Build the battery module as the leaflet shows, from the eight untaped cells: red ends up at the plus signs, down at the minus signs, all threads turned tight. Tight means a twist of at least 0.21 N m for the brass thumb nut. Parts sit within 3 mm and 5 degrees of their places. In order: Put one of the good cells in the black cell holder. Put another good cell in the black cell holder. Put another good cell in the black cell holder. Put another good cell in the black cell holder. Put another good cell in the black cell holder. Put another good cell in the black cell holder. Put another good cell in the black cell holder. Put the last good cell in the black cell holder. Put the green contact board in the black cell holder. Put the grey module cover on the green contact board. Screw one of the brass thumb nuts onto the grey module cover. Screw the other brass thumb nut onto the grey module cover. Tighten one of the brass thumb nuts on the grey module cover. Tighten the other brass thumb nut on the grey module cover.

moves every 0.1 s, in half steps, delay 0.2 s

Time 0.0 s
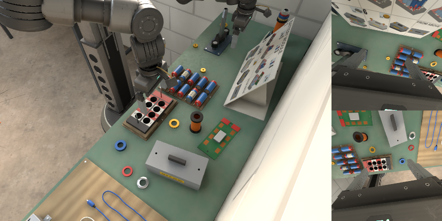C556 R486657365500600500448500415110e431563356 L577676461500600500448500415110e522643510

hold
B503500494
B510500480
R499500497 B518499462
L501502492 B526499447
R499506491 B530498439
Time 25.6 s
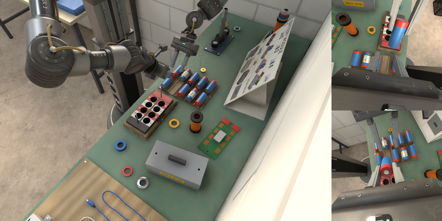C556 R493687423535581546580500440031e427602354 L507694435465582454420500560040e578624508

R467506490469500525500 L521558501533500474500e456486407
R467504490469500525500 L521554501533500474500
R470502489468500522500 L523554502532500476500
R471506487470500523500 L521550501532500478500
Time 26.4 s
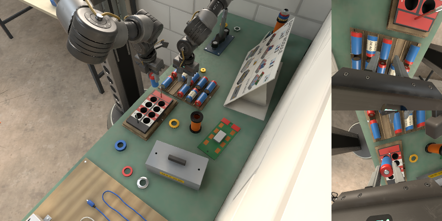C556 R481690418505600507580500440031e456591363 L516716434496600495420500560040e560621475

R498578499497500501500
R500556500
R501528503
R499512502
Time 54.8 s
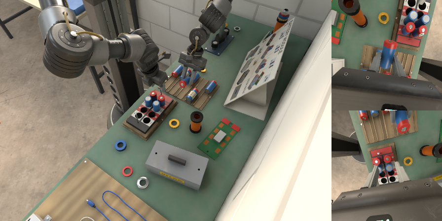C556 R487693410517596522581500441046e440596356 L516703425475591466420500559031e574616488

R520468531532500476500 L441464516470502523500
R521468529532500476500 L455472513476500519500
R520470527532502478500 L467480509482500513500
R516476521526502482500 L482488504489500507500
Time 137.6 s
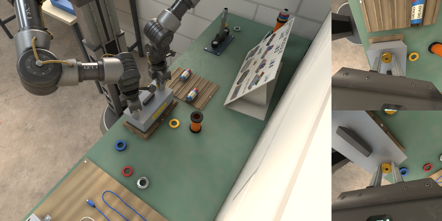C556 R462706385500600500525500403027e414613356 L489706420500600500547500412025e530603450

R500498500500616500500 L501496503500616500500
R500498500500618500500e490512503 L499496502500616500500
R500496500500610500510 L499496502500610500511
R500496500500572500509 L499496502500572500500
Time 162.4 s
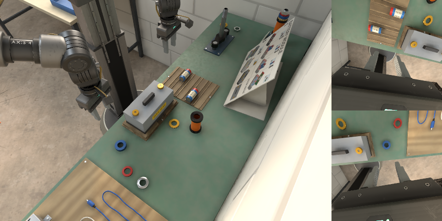C556 R438676366500600500451499413046e387582346 L500676449500600500443500418046e552579462

hold
hold
hold
hold
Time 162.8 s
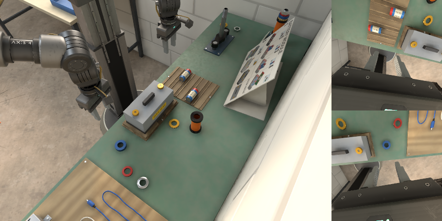C556 R438676366500600500451500413046e387582346 L500676449500600500443500418046e552579462

hold
hold
hold
hold
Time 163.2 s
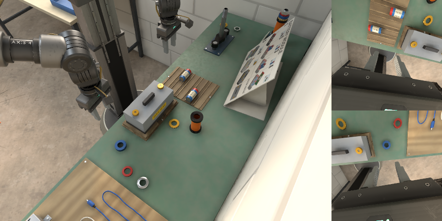C556 R438676366500600500451500413046e387582346 L500676449500600500443500418046e552579462

done
